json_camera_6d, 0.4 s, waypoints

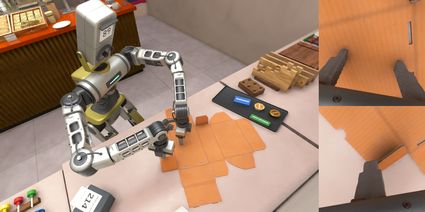R 19 239 823, 11 68 72, 95 15 -29, 0. L 129 169 950, 13 69 71, 30 -71 64, 74. Base. Camera 829, -12 -69 -72
{"right": {"position": [0.019, 0.239, 0.823], "rotation": [0.307, -0.717, 0.627, 0.945, 0.151, -0.290], "gripper": 0.000}, "left": {"position": [0.129, 0.169, 0.950], "rotation": [-0.947, -0.131, 0.293, 0.296, -0.713, 0.635], "gripper": 0.074}, "base": [0.000, 0.000, 0.000]}

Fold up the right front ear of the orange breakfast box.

{"right": {"position": [0.028, 0.228, 0.789], "rotation": [0.258, -0.722, 0.642, 0.960, 0.113, -0.258], "gripper": 0.000}, "left": {"position": [0.128, 0.176, 0.961], "rotation": [-0.945, -0.150, 0.292, 0.308, -0.710, 0.633], "gripper": 0.074}, "base": [0.000, 0.000, 0.000]}
